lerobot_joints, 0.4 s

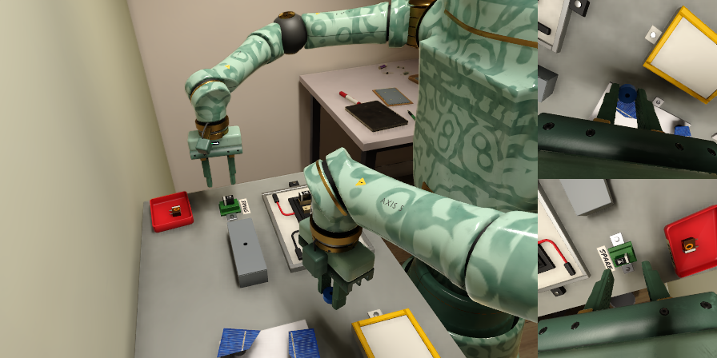R joints 95 27 -97 75 -118 94 -68, 580 -157 90, 1 3 -100, 100 -3 1, 42. L joints 101 48 -106 118 112 -91 118, 431 202 94, 0 0 -100, -36 93 0, 25. Torso joints 291. Base. Camera 562 556 576, -11 -81 -57, -98 17 -6
{"right_j1.pos": 95.4, "right_j2.pos": 26.8, "right_j3.pos": -97.3, "right_j4.pos": 75.0, "right_j5.pos": -118.5, "right_j6.pos": 94.3, "right_j7.pos": -68.5, "right_grip.pos": 38, "left_j1.pos": 101.5, "left_j2.pos": 48.2, "left_j3.pos": -105.8, "left_j4.pos": 117.6, "left_j5.pos": 111.7, "left_j6.pos": -91.3, "left_j7.pos": 118.3, "left_grip.pos": 23, "t1.pos": 290.8, "forward.pos": 0.0, "left.pos": 0.0, "turn_left.pos": 0.0}

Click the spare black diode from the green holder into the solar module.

{"right_j1.pos": 96.6, "right_j2.pos": 26.7, "right_j3.pos": -98.9, "right_j4.pos": 77.0, "right_j5.pos": -118.9, "right_j6.pos": 95.1, "right_j7.pos": -71.9, "right_grip.pos": 38, "left_j1.pos": 101.5, "left_j2.pos": 48.3, "left_j3.pos": -105.8, "left_j4.pos": 117.7, "left_j5.pos": 111.7, "left_j6.pos": -91.3, "left_j7.pos": 118.3, "left_grip.pos": 15, "t1.pos": 290.7, "forward.pos": 0.0, "left.pos": -0.1, "turn_left.pos": 0.0}
